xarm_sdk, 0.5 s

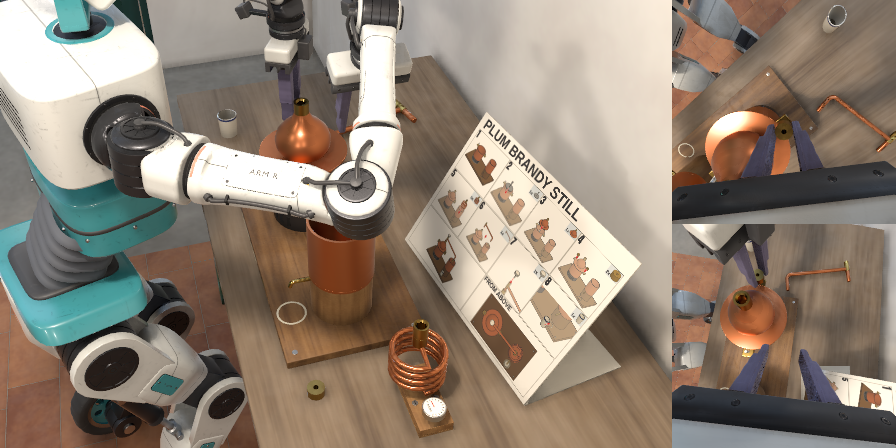R 452 -195 279, 11 32 -94, 95 -33 0, 52. L 430 -4 206, 0 0 -100, 76 65 0, 29. Base. Camera -212 -1093 1053, 42 61 -67, 82 -57 -1
right.set_servo_cartesian([451.9, -195.4, 278.8, -180.0, -20.1, 71.0])
right.set_gripper_position(343)
left.set_servo_cartesian([430.2, -3.6, 206.0, 179.9, 0.2, 130.8])
left.set_gripper_position(192)
base.move(0.0, 0.0, 0.0)

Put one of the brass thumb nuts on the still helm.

right.set_servo_cartesian([451.9, -195.4, 279.1, -180.0, -20.1, 71.0])
left.set_servo_cartesian([430.1, -3.4, 194.5, 179.9, 0.2, 130.8])
left.set_gripper_position(2)
base.move(-0.1, 0.0, 0.0)
